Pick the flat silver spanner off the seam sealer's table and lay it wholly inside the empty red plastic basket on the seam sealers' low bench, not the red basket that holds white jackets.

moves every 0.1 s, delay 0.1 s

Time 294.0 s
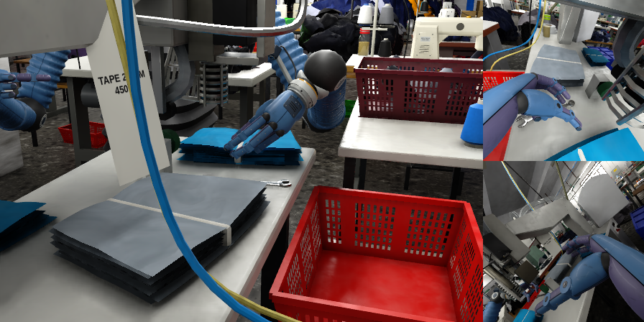C518 R386542516599496486485490402116t515473639i523611642m506611642r489611637e322594659 L496569492426564519515490598050t515491644i524426642m506426642r491469570e560582616

hold
R500499501 L500498501
L497501499499502499500
L492505497499505498500
L487508496499508497500
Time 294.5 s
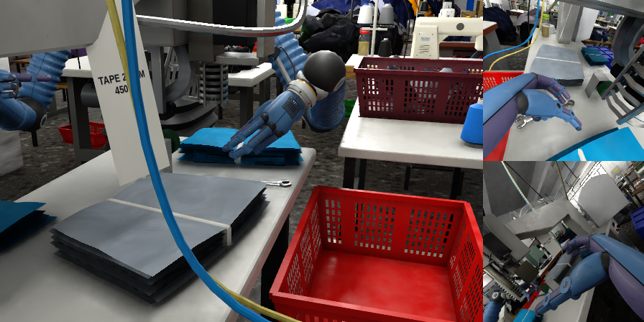C518 R387542516599496486485490402116t515473639i523611642m506611642r489611637e322594659 L494571492427565521519490598050t515491644i524426642m506426642r491469570e560582615

L486510496499509497500
L487510496499508497500
L488509497499507497500
L489508497499506498500
L490508498500505498500
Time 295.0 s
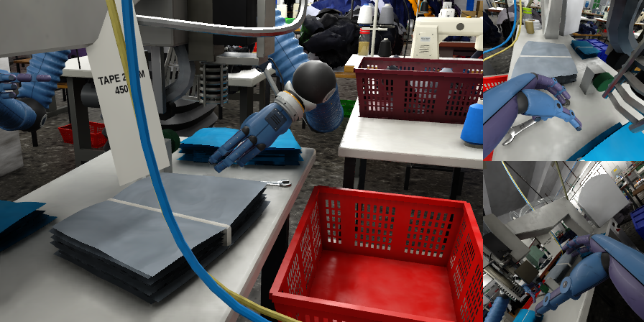C518 R387542516599496486485490402116t515473639i523611642m506611642r489611637e322594659 L488577490434569530532490594050t515491644i524426642m506426642r491469570e559581608

L491507498500504498500
L493506499499504498500
L494506500
L495506500
L497504501500501500500m500499501
